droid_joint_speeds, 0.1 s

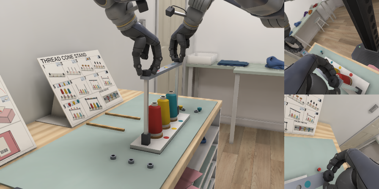R joints 8 112 -100 103 84 -102 135, 424 -46 250, 0 0 -100, 72 -69 0, 29, tips 15 25 124, 24 69 125, 6 69 125, -10 41 58, -22 40 53. L joints 61 99 -93 81 136 -93 -97, 421 270 249, 1 0 -100, 45 89 1, 29, tips 15 -24 124, 24 -69 125, 6 -69 125, -10 -42 57, -22 -41 51. Torso joints 620. Base. Camera 117 961 372, 40 -88 -25, -91 -42 0

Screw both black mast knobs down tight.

[0.86, -0.42, 0.52, 0.72, -0.98, 0.64, -1.71, 0.69, 0.000, 0.000, 0.000, 0.000, 0.000, 0.000, 0.000, 0.000, 0.000, 0.001, -0.006, 0.012, 0.000, 0.000, 0.000, 0.69, 0.10, -0.02, 0.68, -0.02, 1.16, 1.31, 0.68, 0.000, 0.000, 0.000, 0.000, 0.000, 0.000, 0.000, 0.000, 0.000, 0.001, -0.004, -0.012, 0.000, 0.000, 0.000, 0.007, 0.000, 0.000, 0.00]
